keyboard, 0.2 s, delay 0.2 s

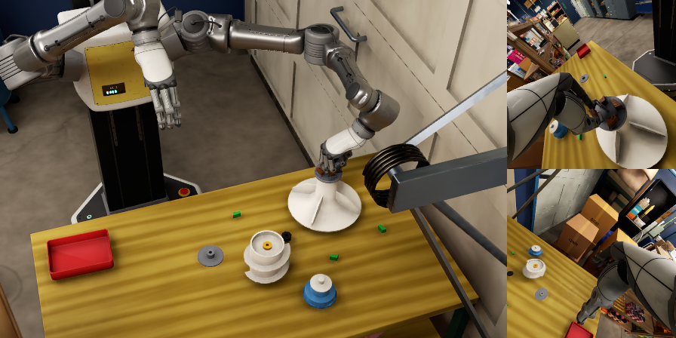R -188 1016 1226, 0 100 0, 35 0 -94, 104, tips 9 -10 133, 25 112 135, 7 113 135, -11 113 131. L 237 1357 1369, 0 100 0, 96 0 30, 7, tips 16 -34 134, 17 -67 135, 7 -48 68, -11 -46 60. Base. Camera 1544, 1 70 71, 100 -1 0

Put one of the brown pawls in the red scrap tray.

L> a42 r6 s10 q2 x7
